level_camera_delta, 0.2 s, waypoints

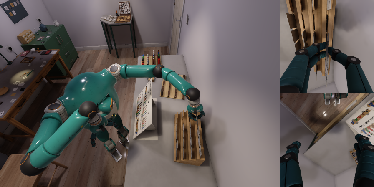R -248 675 308, 0 100 0, 69 0 73, 126, tips 0 -75 146, 12 74 147, -12 74 147. L 302 804 458, 28 96 -7, 94 -29 -18, 0, tips 0 7 144, 12 -6 146, -12 -6 146. Base. Camera 1041, -6 76 65, 100 8 0

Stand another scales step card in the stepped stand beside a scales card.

R500500500 L503515489500500499500t500475483i500521488m500522488 B500500500
